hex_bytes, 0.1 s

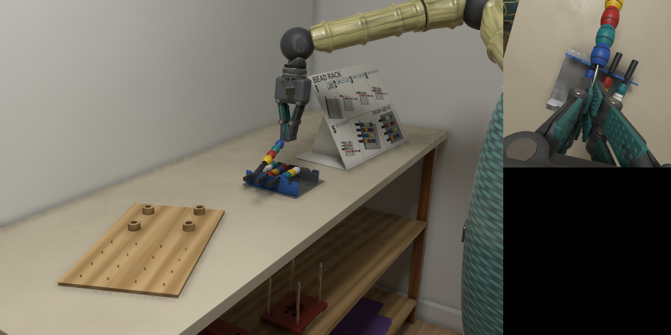R 100 390 1388, -7 99 -12, -88 -1 48, 2. Base. Camera 541, 0 33 94, 100 -1 0

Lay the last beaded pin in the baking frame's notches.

7327B48047EA88F834FFF800800800
